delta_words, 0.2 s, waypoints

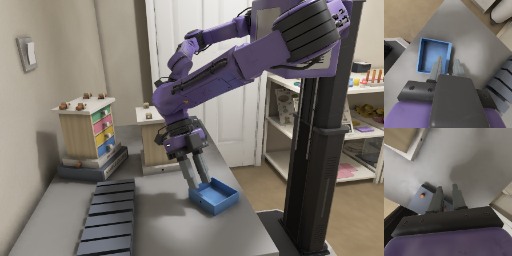R -94 343 995, -22 97 -8, -83 -14 54, 24. L 7 361 571, 31 87 -39, -77 0 -63, 29. Base. Camera 428, -1 36 93, 100 3 0

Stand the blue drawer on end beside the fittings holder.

R right 0 tipaway 0 L right 0 B500500500
